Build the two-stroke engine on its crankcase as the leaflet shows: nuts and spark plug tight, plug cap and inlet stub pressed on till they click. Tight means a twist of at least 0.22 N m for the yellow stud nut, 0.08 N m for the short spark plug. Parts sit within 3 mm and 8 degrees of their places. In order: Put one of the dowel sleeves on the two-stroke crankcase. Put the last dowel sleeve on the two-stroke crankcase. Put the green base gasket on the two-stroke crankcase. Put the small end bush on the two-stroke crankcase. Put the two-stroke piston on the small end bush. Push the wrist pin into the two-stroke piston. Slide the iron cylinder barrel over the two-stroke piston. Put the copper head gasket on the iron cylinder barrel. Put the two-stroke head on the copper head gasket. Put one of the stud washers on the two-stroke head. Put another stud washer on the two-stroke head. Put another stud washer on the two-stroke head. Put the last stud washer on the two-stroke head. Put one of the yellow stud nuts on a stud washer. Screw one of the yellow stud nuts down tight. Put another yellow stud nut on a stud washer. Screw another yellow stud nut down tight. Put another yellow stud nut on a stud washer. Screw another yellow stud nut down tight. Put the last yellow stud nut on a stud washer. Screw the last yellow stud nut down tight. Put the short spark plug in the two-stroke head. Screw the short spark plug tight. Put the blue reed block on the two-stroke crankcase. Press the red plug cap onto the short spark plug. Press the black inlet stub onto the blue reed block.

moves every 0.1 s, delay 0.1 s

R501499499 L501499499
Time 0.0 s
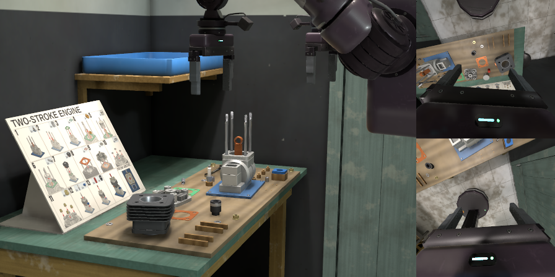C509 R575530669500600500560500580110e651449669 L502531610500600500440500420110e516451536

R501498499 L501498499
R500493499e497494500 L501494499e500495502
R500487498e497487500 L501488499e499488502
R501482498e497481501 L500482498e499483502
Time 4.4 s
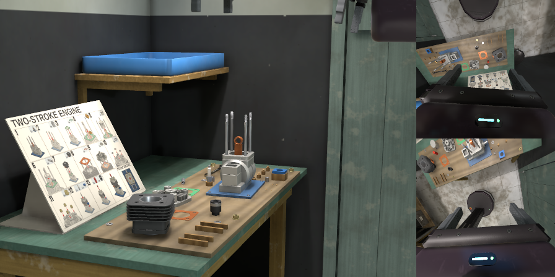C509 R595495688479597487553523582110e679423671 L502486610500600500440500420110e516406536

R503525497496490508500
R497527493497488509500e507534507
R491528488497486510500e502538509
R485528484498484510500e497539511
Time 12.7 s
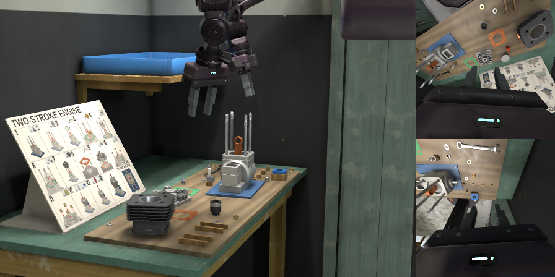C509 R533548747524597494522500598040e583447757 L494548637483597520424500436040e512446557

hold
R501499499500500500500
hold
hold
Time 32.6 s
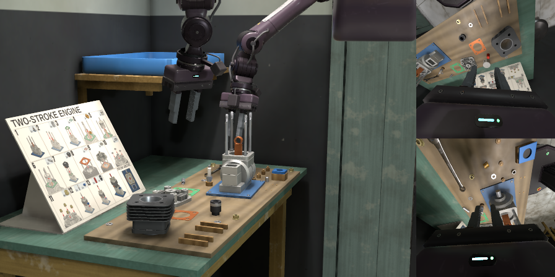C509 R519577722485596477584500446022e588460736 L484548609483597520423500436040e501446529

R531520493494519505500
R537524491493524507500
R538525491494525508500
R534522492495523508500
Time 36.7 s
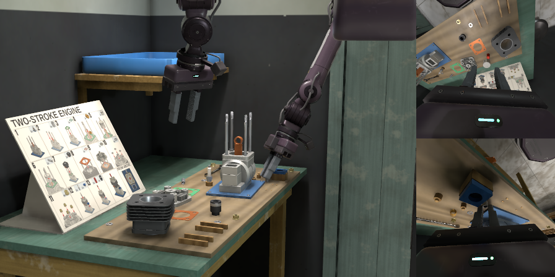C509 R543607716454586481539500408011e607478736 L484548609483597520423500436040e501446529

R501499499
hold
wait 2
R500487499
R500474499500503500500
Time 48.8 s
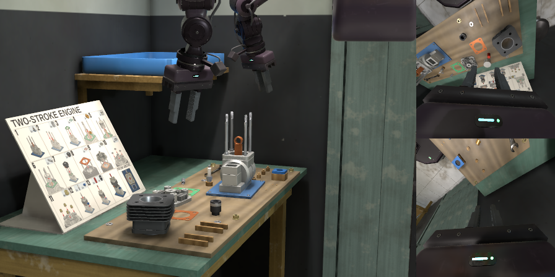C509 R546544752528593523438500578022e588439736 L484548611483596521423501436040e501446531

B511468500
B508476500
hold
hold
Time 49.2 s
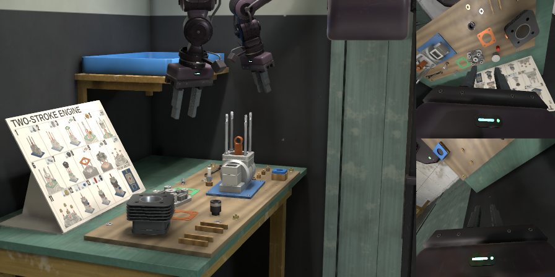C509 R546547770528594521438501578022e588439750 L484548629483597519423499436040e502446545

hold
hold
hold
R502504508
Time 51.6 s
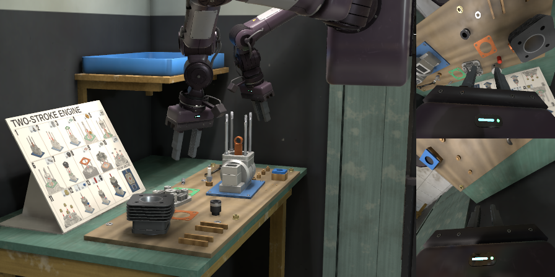C509 R546570766528593522438500578022e589464750 L484573625483597520423500436040e502471545

hold
L500500499
R501499499 L498503505500506500511
L496510515500516500500
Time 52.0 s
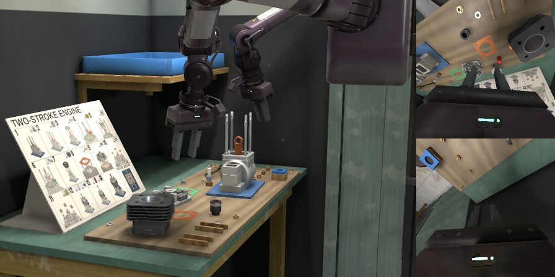C509 R546570766528593522438500578022e589464750 L484573626484597520423500437040e502471545

L493516524499525499525
L490518528498531499500e489504535
L490519530499533500520e490503540
L490519531499533500500
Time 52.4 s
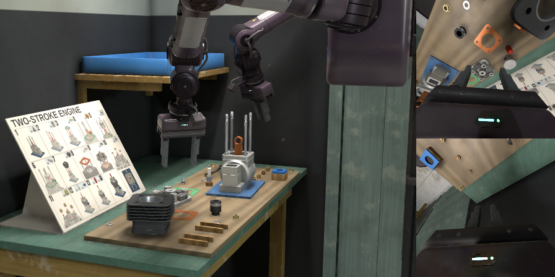C509 R546570766528593522438500578022e589465750 L480580637494597523404500472072e498473556

L490519530499533500514
L490520529499533501500e496518543
L490519527499531501512e499521544
L491518525499529501500e504521544
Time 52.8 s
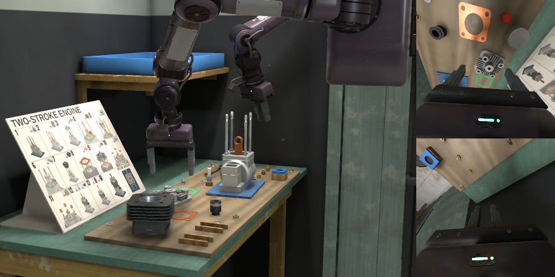C509 R546570766528593522438500578022e589464750 L476590651505598521403500523099e495478575

L494517519500522501500e505519536
L498518511500512501500e505519525
L500515504500505501500
L501510500
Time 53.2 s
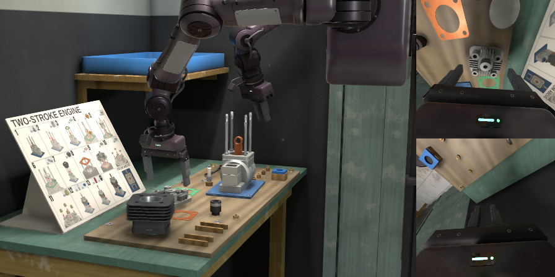C509 R546570766528593522438500578022e589464750 L473598659511598518413500549104e497486590

L501506499501500500503
L500504499e502510501
L501502499500500500500e502508502
Le501506503
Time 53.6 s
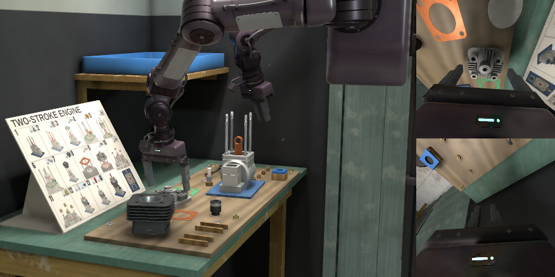C509 R546570766528593522438500578022e589464750 L473601659511598518413500550104e498489591

hold
hold
hold
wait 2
L501506499
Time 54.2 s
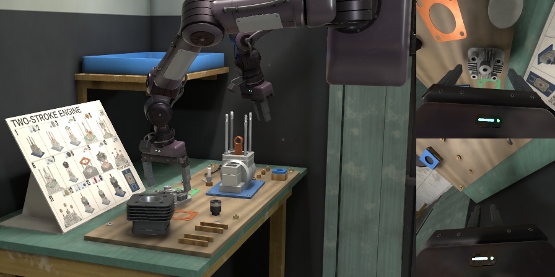C509 R546570766528593522438500578022e589464750 L473601659511598518413500550107e498490591

L502513499
L503516500
L502515501
L503511500
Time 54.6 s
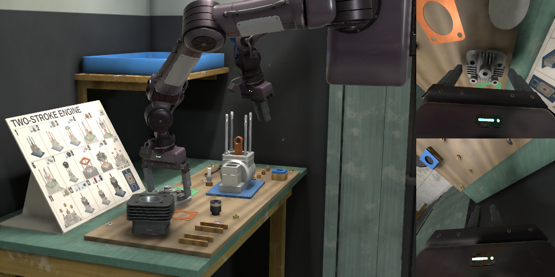C509 R546570766528593522438500578022e589464750 L473606659511598518413500550107e499494593

L502506499
L501502499500500501500
L501500499
hold
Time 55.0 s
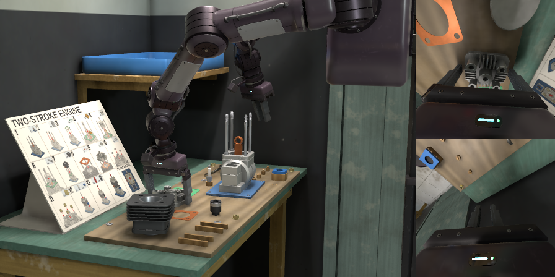C509 R546570766528593522438500578022e589464750 L474609660510598518413500550107e500496594

L501499499500500500473
hold
hold
hold
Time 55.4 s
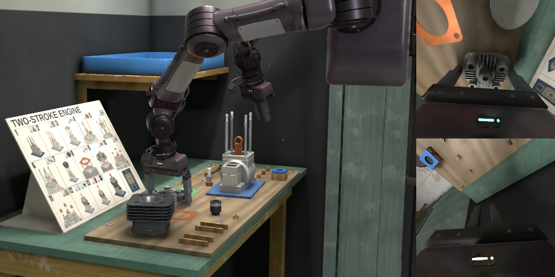C509 R546570766528593522438500578022e589464750 L474609660510598518413500550107e500496594

hold
hold
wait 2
L501490499
L500481499
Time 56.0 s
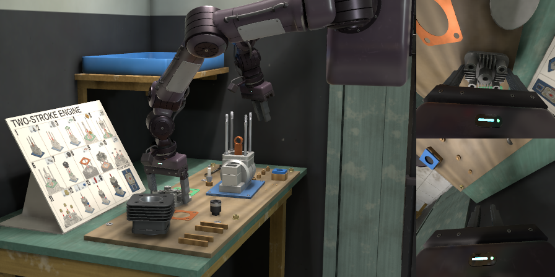C509 R546570766528593522438500578022e589464750 L474609660510598518413500550091e500496594

L494480497501498500500
L488485494500496500500
L479491493500493500500
L473498492501490500500
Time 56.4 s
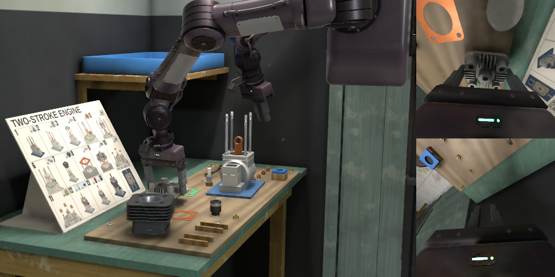C509 R546570766528593522438500578022e589464750 L472603659510598518412500548091e498492592

L478503493501492500500
L487505495500495500500
L495505497
L499505498
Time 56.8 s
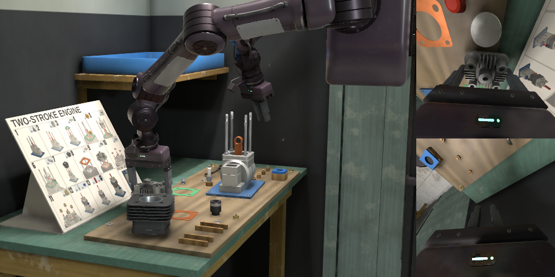C509 R546570766528593522438500578022e589464750 L462604657508598520407500538091e499495594

L501503499
L501501499
L501500498
hold
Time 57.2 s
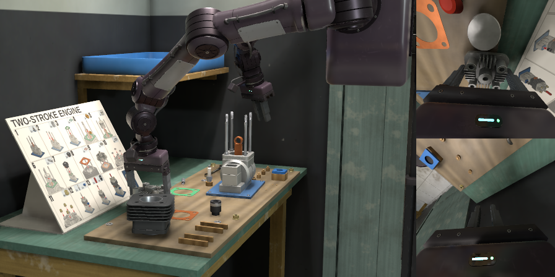C509 R547570766528593522438500578022e589464750 L461606657508598519407500536091e500497595

hold
hold
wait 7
L502497498
hold
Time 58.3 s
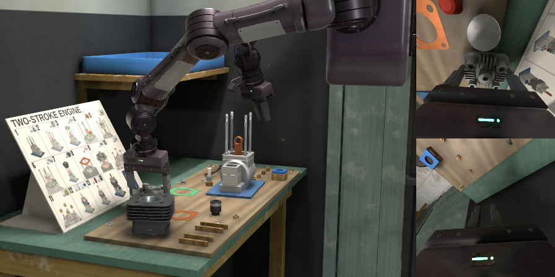C509 R546570766528593522438500578022e589464750 L461607657508598519407500536091e500497595

hold
hold
L502501498
L502504498
L501505498
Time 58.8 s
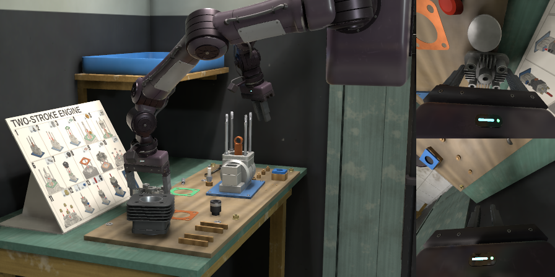C509 R546570766528593522438500578022e589464750 L461607656508598519407500536091e500498595

L501505499500500500515
hold
L501499498
hold
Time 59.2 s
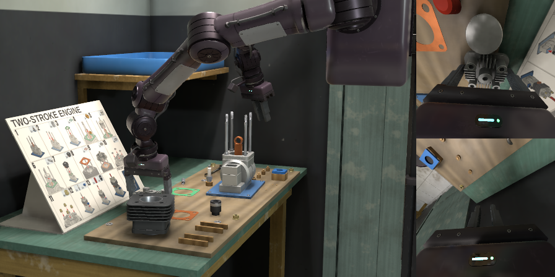C509 R546570766528593522438500578022e589464750 L461609657508598519407500536104e501500596

hold
hold
hold
L502490498
L502480496e495484494
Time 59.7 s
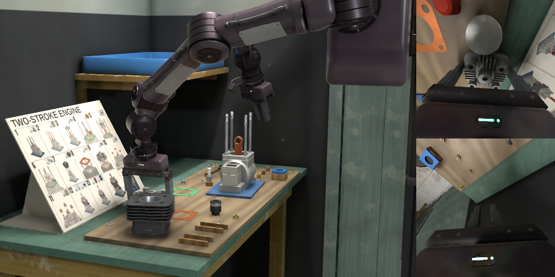C509 R546570766528593522438500578022e589464750 L461609656508598519407500536106e501500596

L503474493
L508471490499500501500
L514466485
L520462479498500500500
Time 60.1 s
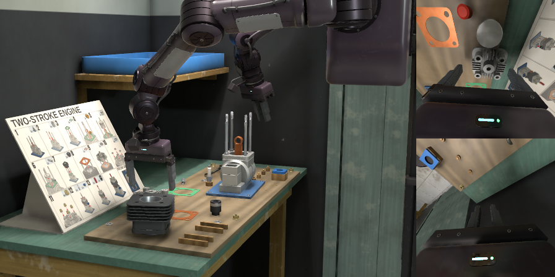C509 R546570766528593522438500578022e589464750 L463597654506598518407499536106e497490589

L524460476498500500500
L525460475498500500500e499471468
L523464476498500500500
L520470480498500500500
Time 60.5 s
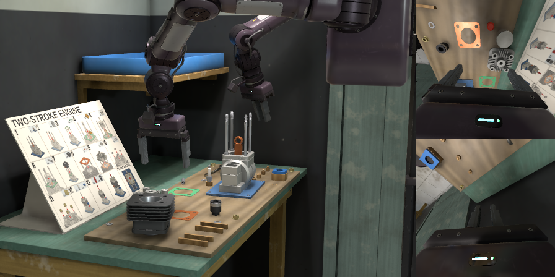C509 R546570766528593522438500578022e589464750 L472582645506599516407499536106e495477573

L516477485498500500500
L511483489
L506490493
hold
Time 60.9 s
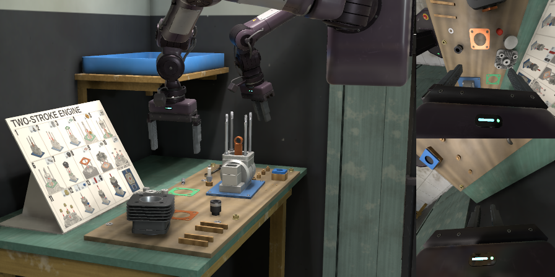C509 R547570766528593522438500578022e589464750 L479571638505599514407499536106e497470564

hold
L501500499
hold
hold
B496500500
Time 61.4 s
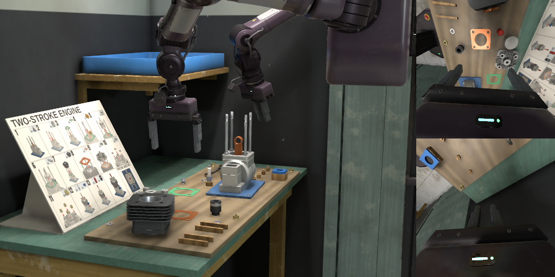C509 R546570766528593522438500578022e589464750 L479570638505599514407500536106e497470563

B486500500
B475500500
B474500500
B484500499
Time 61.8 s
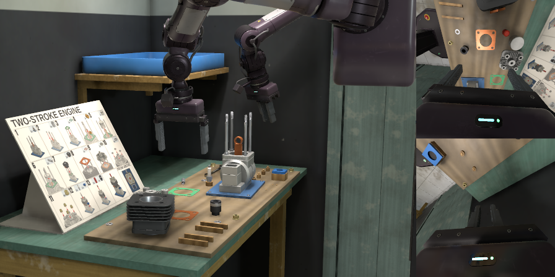C509 R553570764528593522437501578022e595464748 L486571635506599514407500536106e502470561

hold
hold
hold
hold
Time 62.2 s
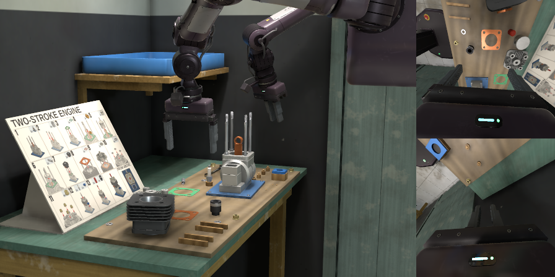C509 R555570763528593522438501578022e598465746 L488571635505599514407500536106e506470560

hold
hold
hold
hold
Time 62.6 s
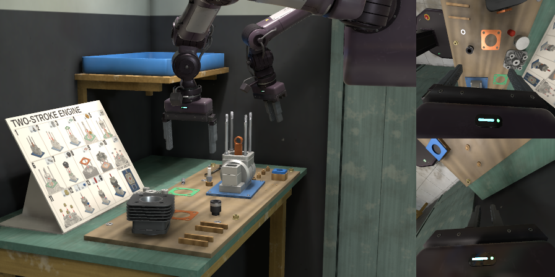C509 R557570763528594522438500578022e599464747 L489570634505599514407500536106e506470560

hold
R492491491500499500500 L496500490
R486480481500498500503 L493499479499500500500
R479469471500497501500 L490499469499500501500
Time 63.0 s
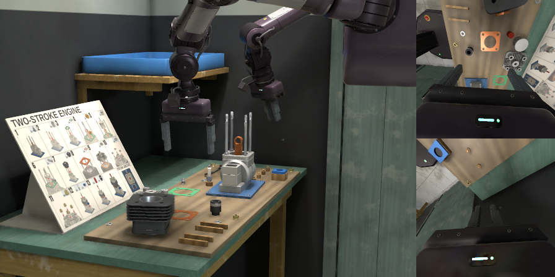C509 R553568761528594522437501577022e597464746 L487570632505599513407500536106e506470559

R473464464500495501505 L488500464498500501500
R471466459499493501500e475482484 L487500465
R471471454499491501508e472475478 L488500470499500500500
R475479449498488501500e472477476 L491500476499500501500
